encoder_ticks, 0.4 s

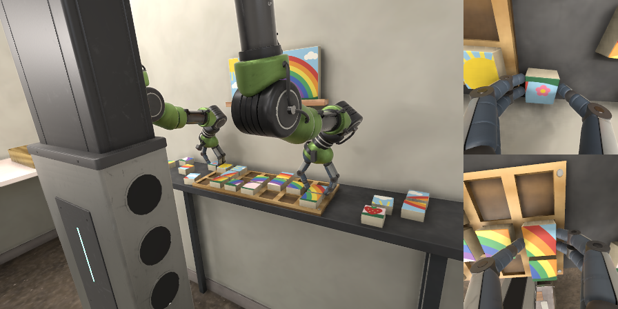R joints 11 -3 86 39 -91 78, 429 -216 39, -1 0 -100, -1 -100 0, 45, tips 0 -32 145, 12 30 146, -12 30 146. L joints -1 5 75 -41 -74 -79, 523 284 30, 16 -1 -99, 4 100 0, 50, tips 0 34 146, 12 -32 147, -12 -33 146. Torso joints 816. Base. Camera -329 -454 408, 77 57 -29, 57 -82 -10
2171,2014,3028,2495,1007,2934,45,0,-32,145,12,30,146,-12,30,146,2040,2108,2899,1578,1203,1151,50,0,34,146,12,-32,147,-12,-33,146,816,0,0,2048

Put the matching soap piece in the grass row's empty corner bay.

2171,2015,3027,2495,1007,2933,52,0,-35,145,12,34,147,-12,33,146,2039,2108,2899,1576,1203,1152,30,0,19,142,12,-20,145,-12,-21,145,816,0,0,2048
